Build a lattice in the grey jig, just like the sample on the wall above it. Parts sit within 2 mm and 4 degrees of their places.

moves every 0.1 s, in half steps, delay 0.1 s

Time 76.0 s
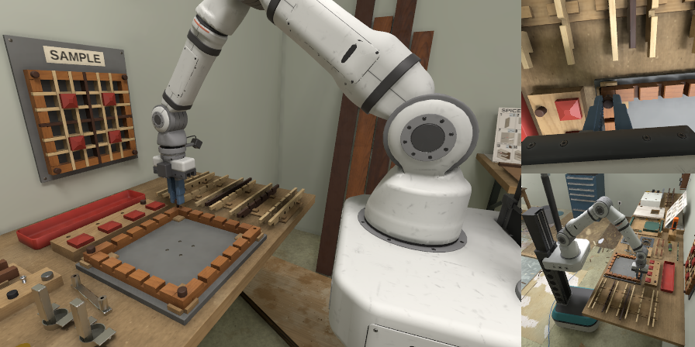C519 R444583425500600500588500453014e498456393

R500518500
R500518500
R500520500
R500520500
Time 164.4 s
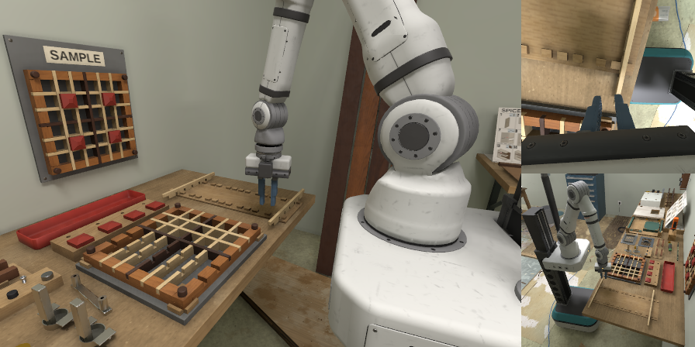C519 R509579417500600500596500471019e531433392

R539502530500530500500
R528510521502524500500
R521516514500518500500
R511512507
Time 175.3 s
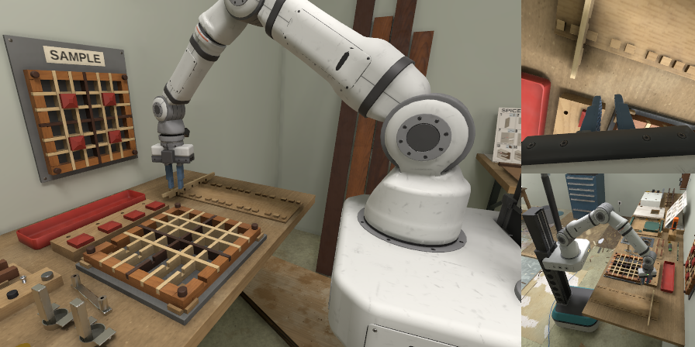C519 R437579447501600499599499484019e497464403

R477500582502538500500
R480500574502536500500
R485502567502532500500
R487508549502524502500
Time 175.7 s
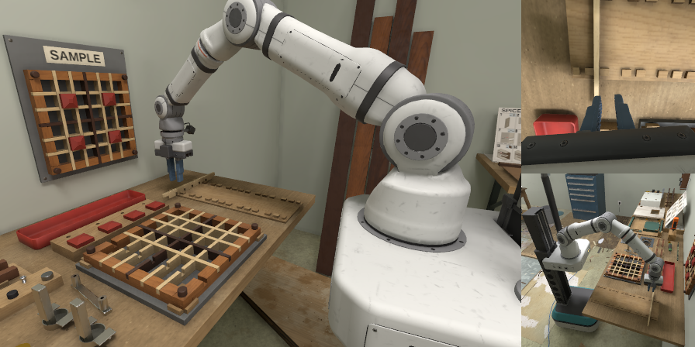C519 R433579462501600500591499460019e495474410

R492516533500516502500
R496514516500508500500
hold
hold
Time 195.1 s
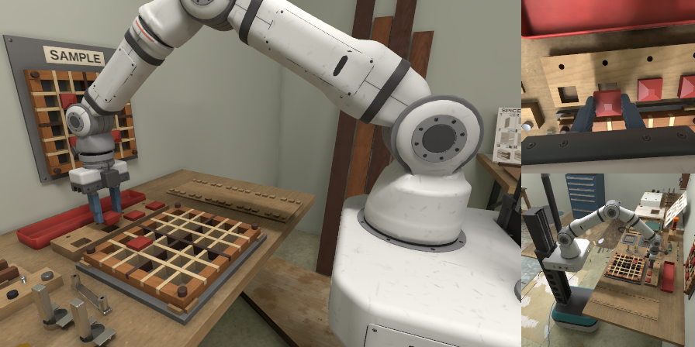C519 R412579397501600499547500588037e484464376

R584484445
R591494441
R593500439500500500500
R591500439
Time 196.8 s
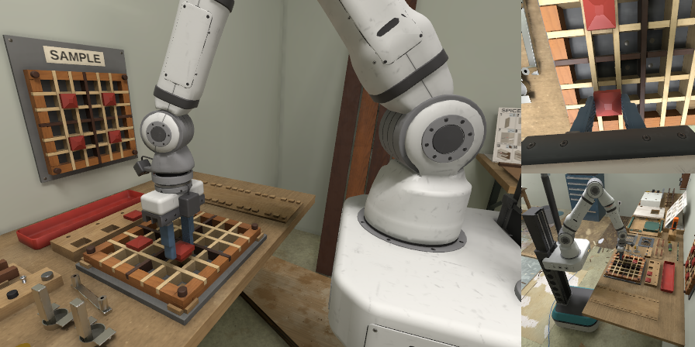C519 R463580364500600500547500588037e505439359

R500502500
R498506500
R498510500
R498512500
R500512500
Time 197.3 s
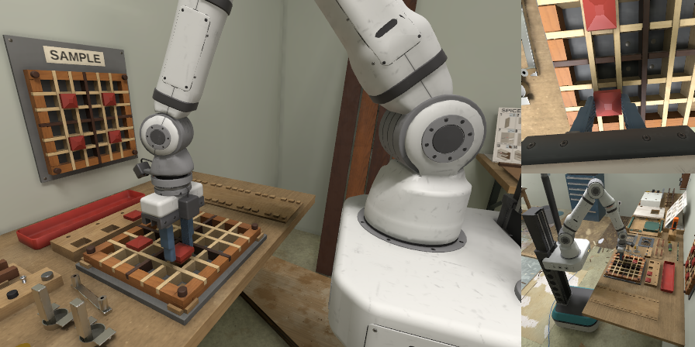C519 R463582364501600500547500588037e504440360

R500512500
R500512500
R500512500
R502512500
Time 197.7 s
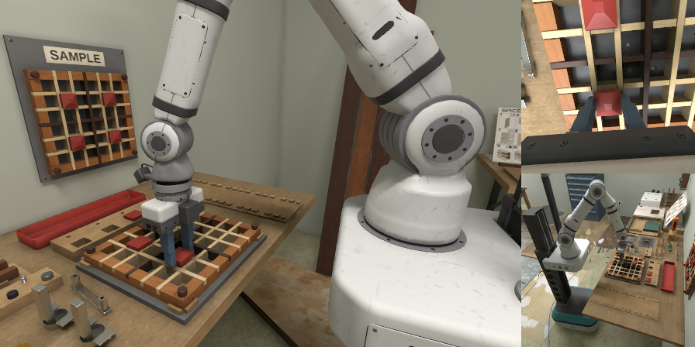C519 R462585364500600500547500588037e502442360

R502512500
hold
hold
R500502500500500500510
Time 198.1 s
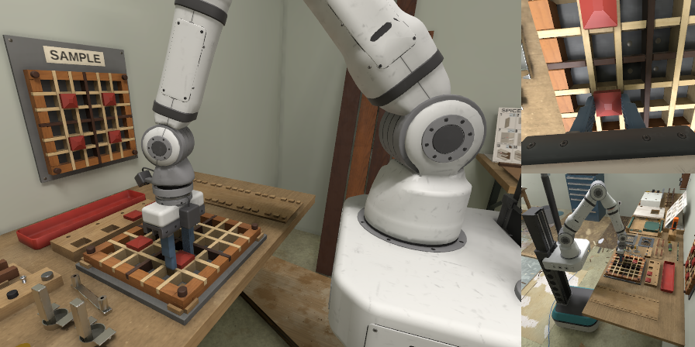C519 R463586364500600500547500588037e501442360

R500502500500500500509
hold
R500502500
hold
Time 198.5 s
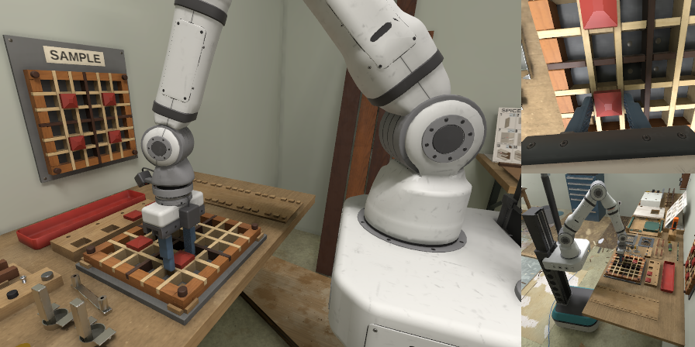C519 R463586364500600500547500588046e501442360

R500490500
R498474502
R486462517
R470462535500500500506
R448476559
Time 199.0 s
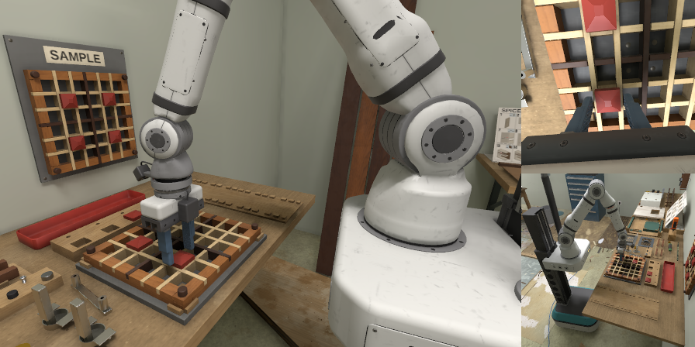C519 R461581366500600500547500588046e504440361

R431490577
R424500587
R422502588
R422500588
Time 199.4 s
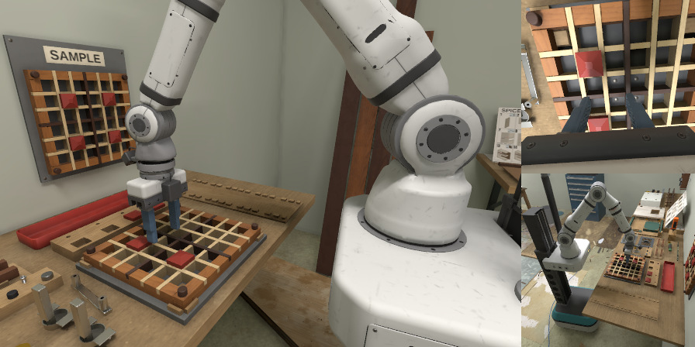C519 R448579381501600499547500588052e499445370

R422500588
R422500588
R422502586
R429502581
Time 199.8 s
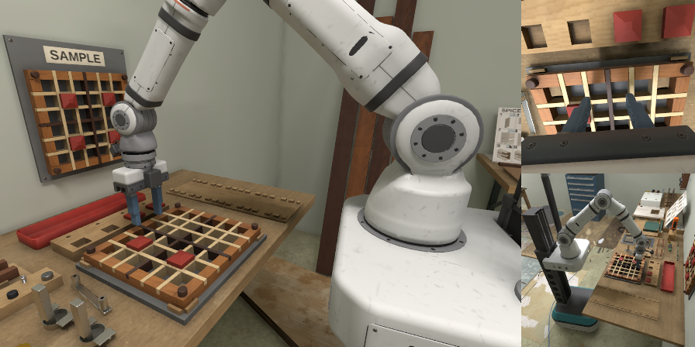C519 R432579398501600499547500588052e492455379

R438502572
R450500557
R461498542
R477500524
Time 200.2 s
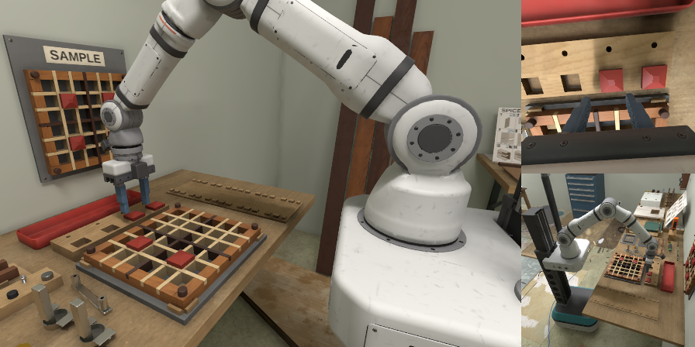C519 R420580412501600499547500588052e487464385

R491500511
hold
hold
hold
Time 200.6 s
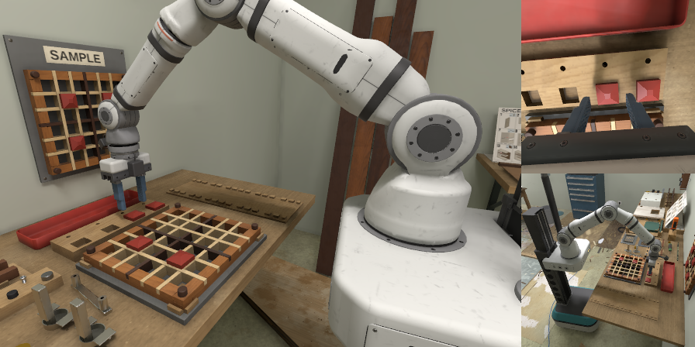C519 R418580414501600500547500588052e487465386

R500514498
R500528498
R500538498
R500534500
R502526500
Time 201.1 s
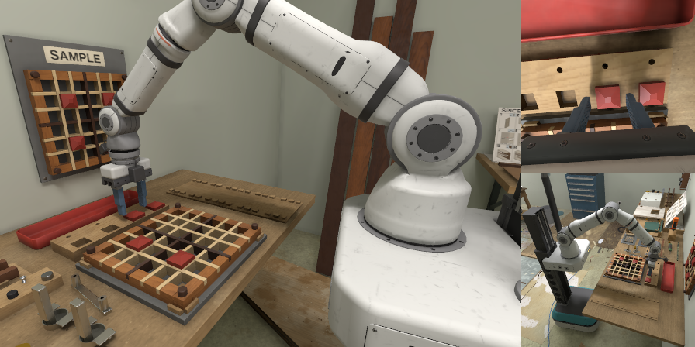C519 R418585414501600500547500588052e485468386

R500516500
hold
hold
hold
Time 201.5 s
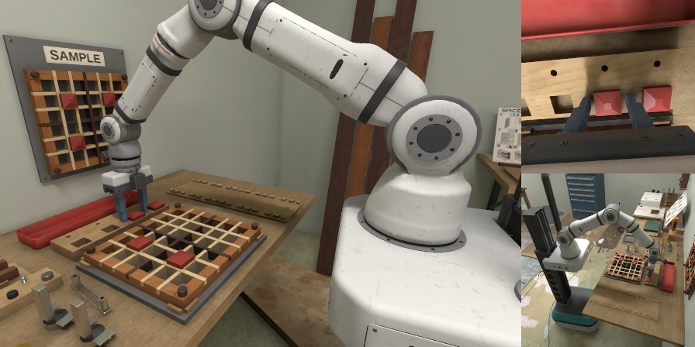C519 R418588414501600500547500588052e484470387

R502500500500500500460
R502500500500500500460
R500500500500500500460
R500498500500500500460
R500498500500500500461
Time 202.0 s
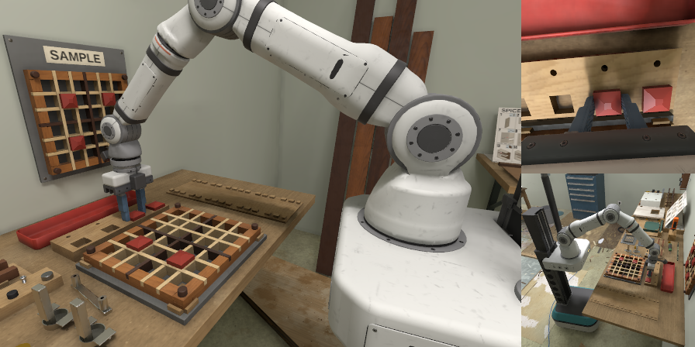C519 R418588414501600500547500588037e484470387

hold
R500494500
R500482500
R504464498
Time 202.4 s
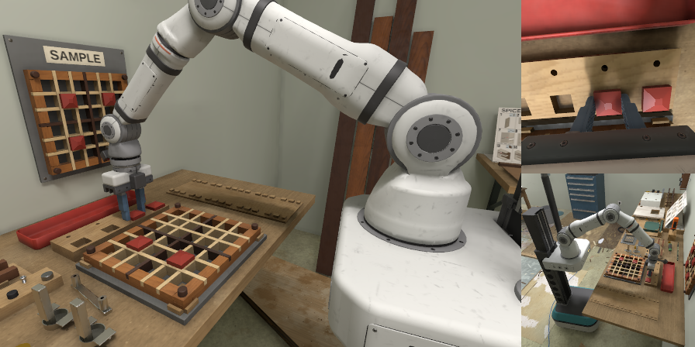C519 R418587414501600500547500588037e485469386

R508446497
R531446489
R567462477
R598482468
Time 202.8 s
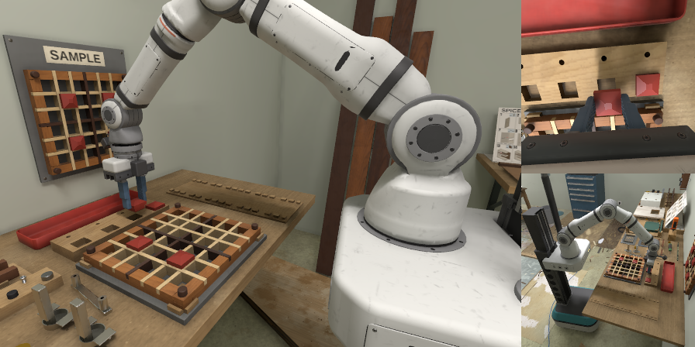C519 R424578412500600500547500588037e491459384

R610492463
R606500467
R590506471
R567514479
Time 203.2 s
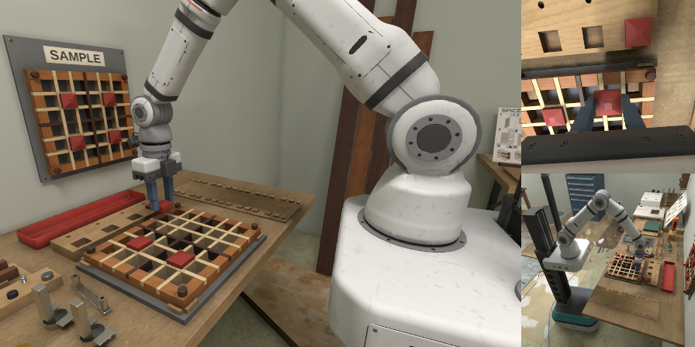C519 R445577405500600500547500588037e500447381

R544520487
R523518492
R510510497
R502502498
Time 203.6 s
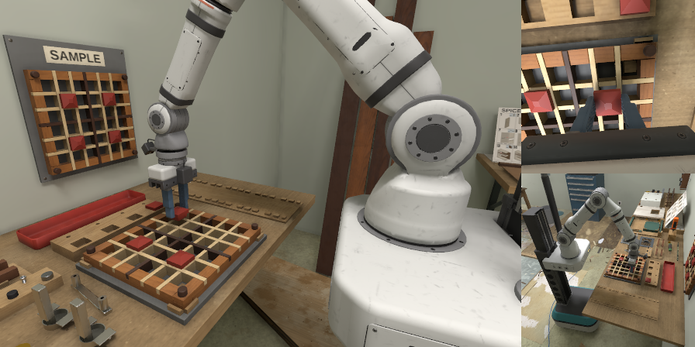C519 R451580403501600500547500588037e501446381

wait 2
R498502502
R498506502
R498510502
R500512500
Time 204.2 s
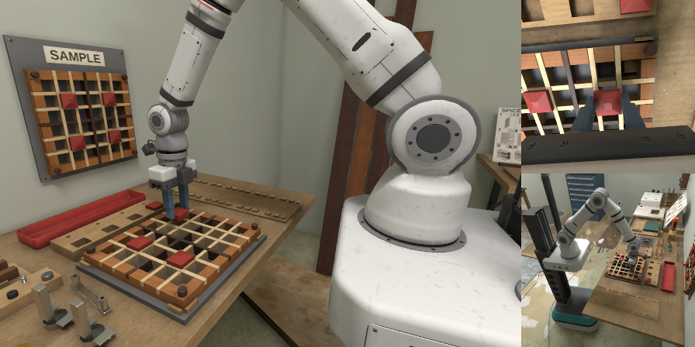C519 R451581403501600500547500588037e501447381

R500512500
R502512500
R500512500
R500512500
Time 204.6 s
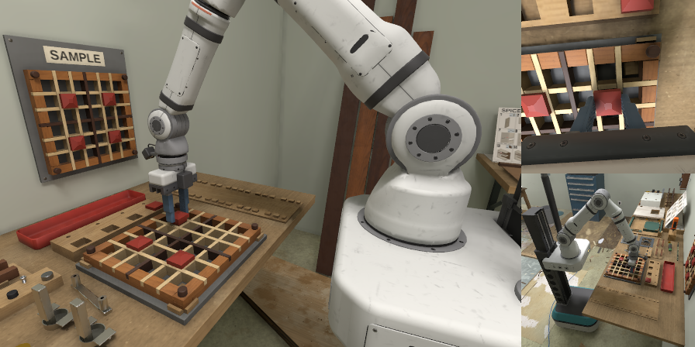C519 R451584403501600500547500588037e499449382

R500512500
R500512500
R502510500
R500504500
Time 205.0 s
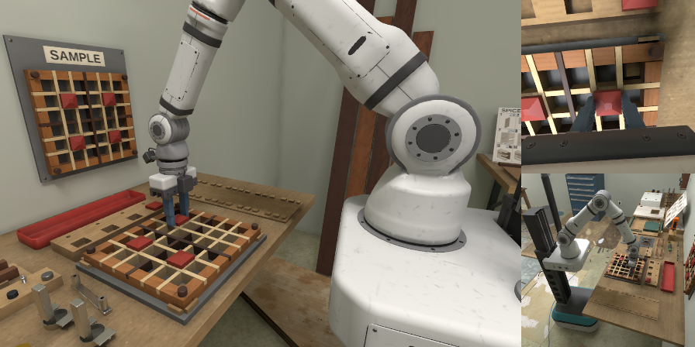C519 R451586403501600500547500588037e498450382

hold
hold
R500500500
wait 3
R500500500500500500510
R500500500500500500509
hold
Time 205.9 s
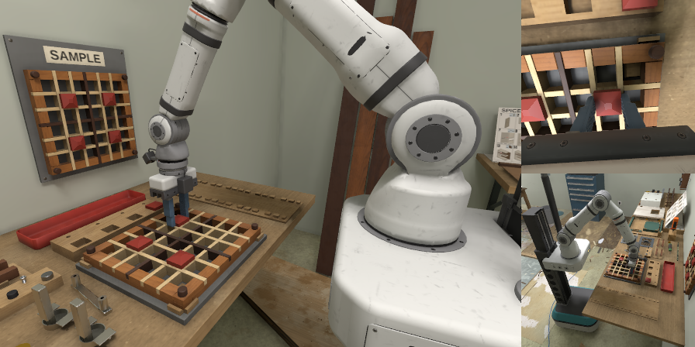C519 R450586403501600500547500588044e498450382

hold
R500494500
R500484500
R495474506
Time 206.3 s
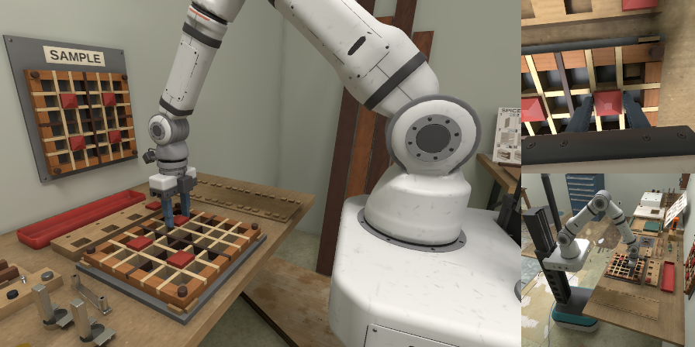C519 R450585403501600500547500588046e499449382

R486464517
R470466533500500500506
R450478553
R439494566
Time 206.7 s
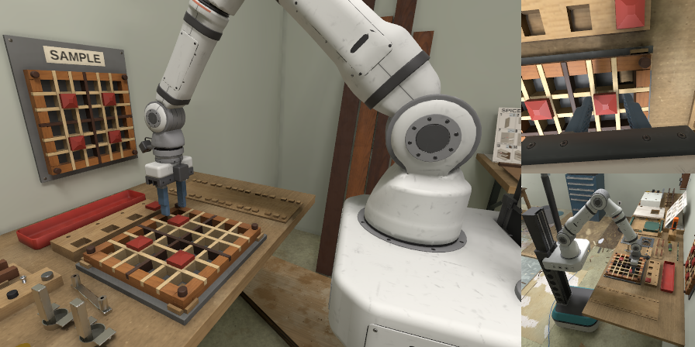C519 R445579409501600500547500588046e500449384

R432502573
R436502570
R443502562
R452502553
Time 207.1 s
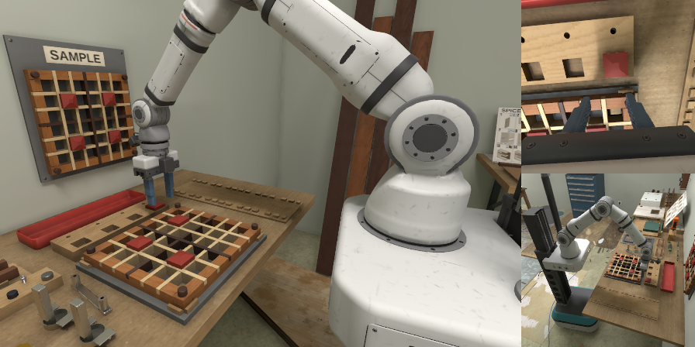C519 R432579423501600499547500588052e494459391

R462500540
R473500527
R486500515
hold
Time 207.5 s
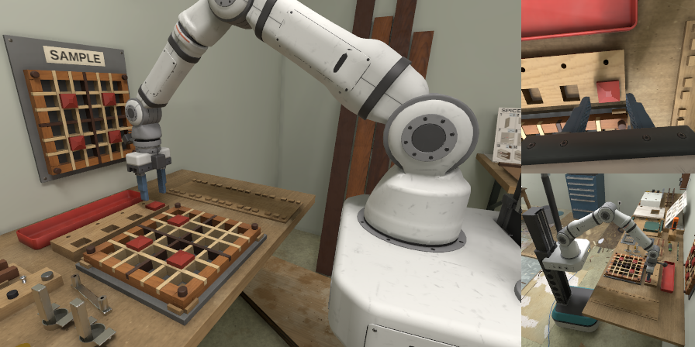C519 R426580429501600500547500588052e491464394

hold
hold
R500514500
R500530500
R500540498
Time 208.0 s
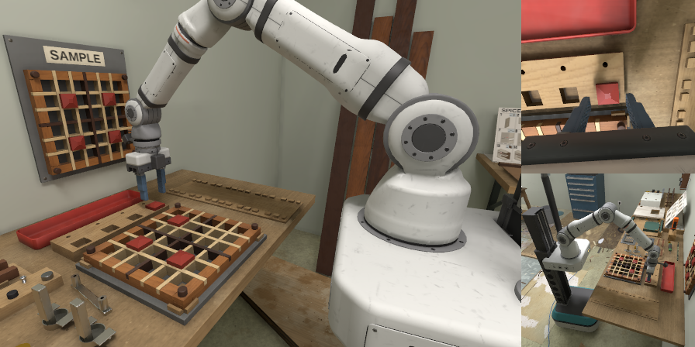C519 R426581429501600500547500588052e490466394

R500534498
R502526498
R502516500
hold
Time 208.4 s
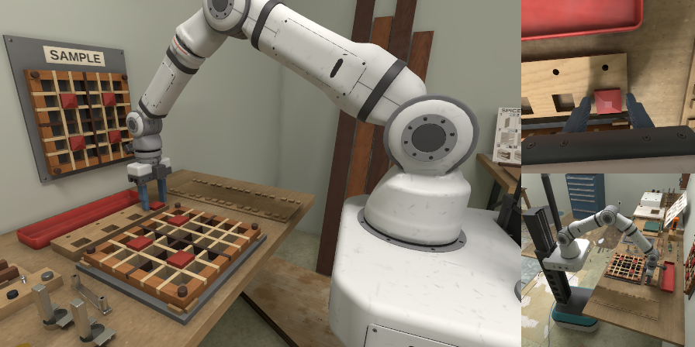C519 R426588429501600500547500588052e489469395

R500502500
R500500500500500500460
R500500500500500500460
R500500500500500500460
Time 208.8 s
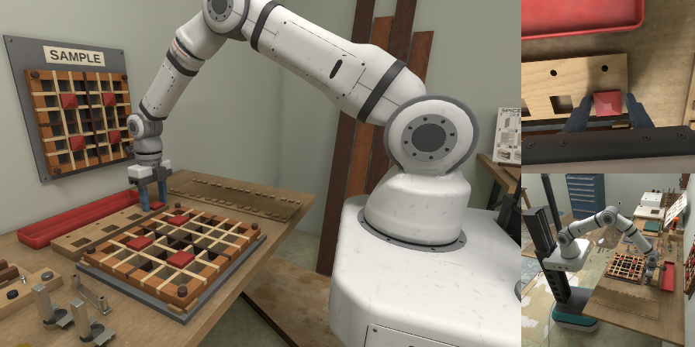C519 R426588429501600500547500588047e488469395

R500500500500500500460
R500500500500500500490
R500500500500500500490
R500498500500500500490
R500488500
R502476500
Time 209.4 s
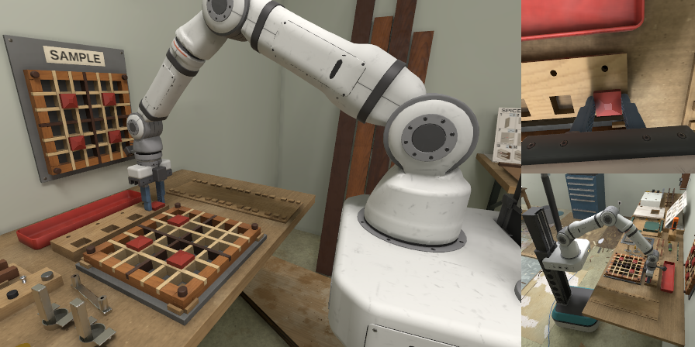C519 R426588429501600500547500588037e489469395

R504456498
R511446493
R533452473
R559468452
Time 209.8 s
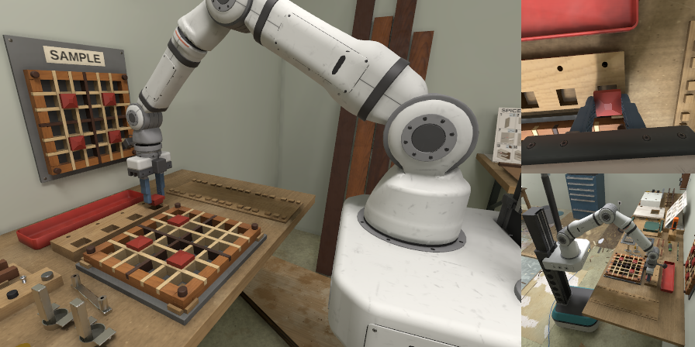C519 R428580428500600500547500588037e493461393

R579484436
R586494431
R586500431
R586500431
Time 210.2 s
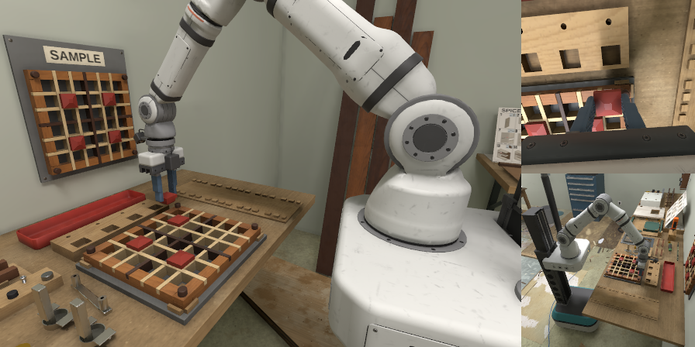C519 R443577416500600500547500588037e501449386

R588500433
R588500431
R588502431
R584502432
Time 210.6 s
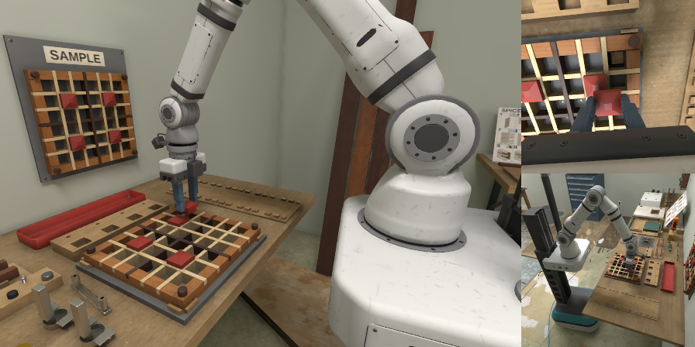C519 R460577402500600500547500588037e509440379

R575504442
R559508452
R542514468
R524518480
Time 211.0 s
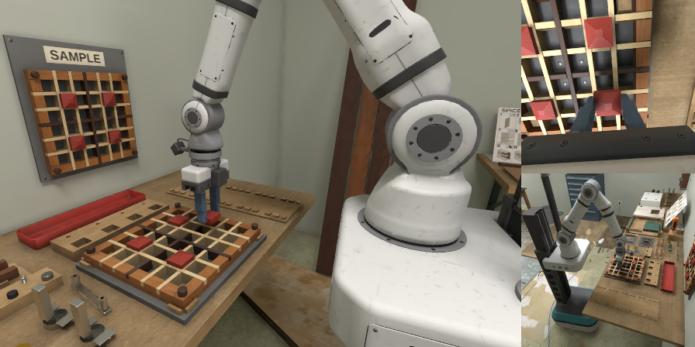C519 R474578391500600500547500588037e513436375

R511512491
R504506496
hold
hold
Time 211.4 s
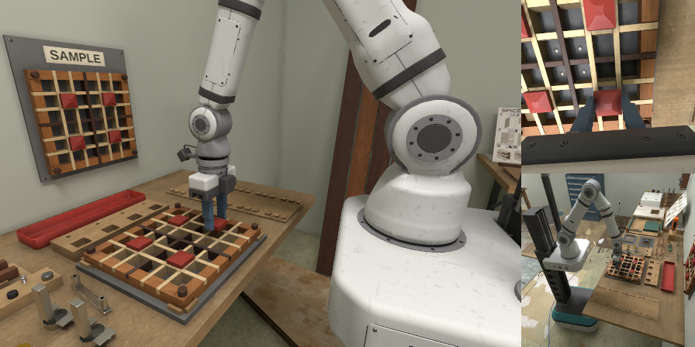C519 R477580389501600500547500588037e512437375

hold
R500502500
R498506500
R498510500
R498512500
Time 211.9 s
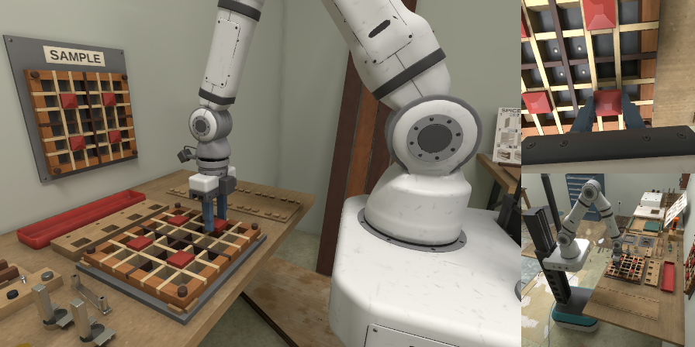C519 R476582389501600500547500588037e511437375

R500512500
R500512500
R500512500
R500512500
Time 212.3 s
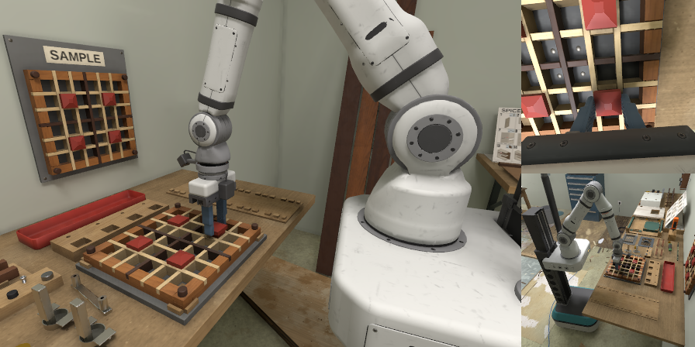C519 R476584389501600500547500588037e509439376

R500512500
R500512500
R500508500
hold
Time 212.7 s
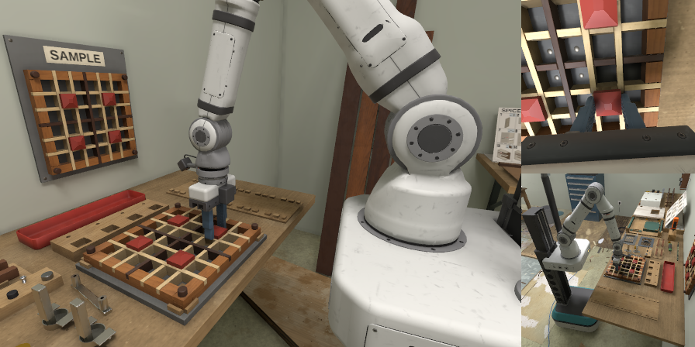C519 R476586389501600500547500588037e507440377

hold
hold
R502504500500500500510
R502504500500500500509
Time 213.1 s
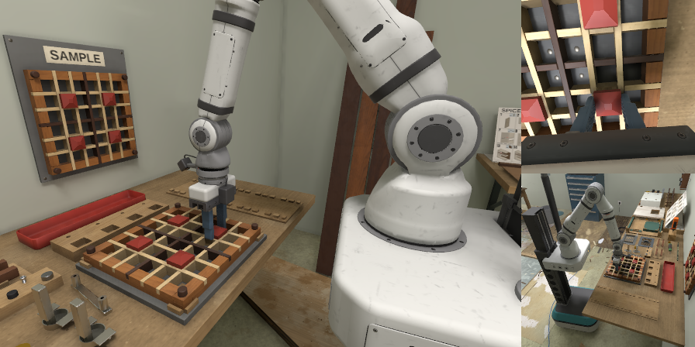C519 R476586389500600500547500588039e507440377

hold
hold
R500500500
R500484500
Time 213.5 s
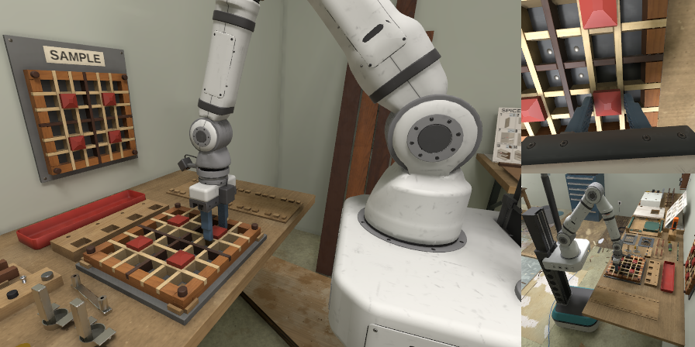C519 R476586389500600500547500588046e507440377

R500464498
R502438496
R501420494500500500540
R499402490500500500540
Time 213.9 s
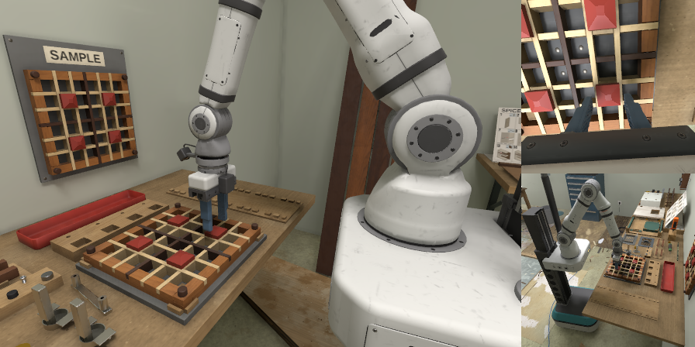C519 R476575389500600500547500588046e516434373

R498392482500500500540
R497388472500500500540
R496388463500500500540
R494390461500500500537
